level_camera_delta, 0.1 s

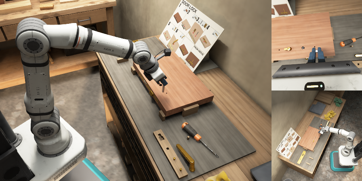R 126 709 776, 49 85 20, 38 0 -93, 7. Camera 886, 0 70 71, 100 0 0

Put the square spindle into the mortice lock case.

R498504552501500500493
